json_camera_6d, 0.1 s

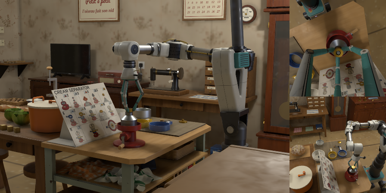R -74 62 1984, -1 99 15, -99 2 -15, 28, tips 0 -18 198, 19 10 199, -18 11 199. Base. Camera 526, 1 -99 -14
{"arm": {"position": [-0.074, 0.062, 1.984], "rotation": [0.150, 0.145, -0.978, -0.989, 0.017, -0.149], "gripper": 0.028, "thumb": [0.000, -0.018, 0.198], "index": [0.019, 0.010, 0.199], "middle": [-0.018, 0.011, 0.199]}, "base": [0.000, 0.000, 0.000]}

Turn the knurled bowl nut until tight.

{"arm": {"position": [-0.074, 0.062, 1.981], "rotation": [-0.387, 0.131, -0.913, -0.922, -0.060, 0.382], "gripper": 0.013, "thumb": [0.000, -0.006, 0.195], "index": [0.001, 0.001, 0.193], "middle": [-0.002, 0.001, 0.193]}, "base": [0.000, 0.000, 0.000]}
